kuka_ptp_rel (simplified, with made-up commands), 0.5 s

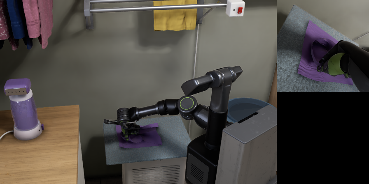R joints 104 0 59 57 89 82 -70, 591 12 62, -6 8 -99, 58 -81 -10, 0, tips 16 44 113, 20 60 111, 6 50 71, -12 46 64, -26 44 58. Torso joints 466. Camera -578 814 1149, 70 -52 -50, -60 -80 -1

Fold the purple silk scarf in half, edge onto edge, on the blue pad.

SET_thumb({thumb_x 0.5, thumb_y 6.9, thumb_z -2.8})
SET_index({index_x -0.5, index_y 0.5, index_z 0.0})
SET_middle({middle_x 0.0, middle_y 0.0, middle_z -1.2})
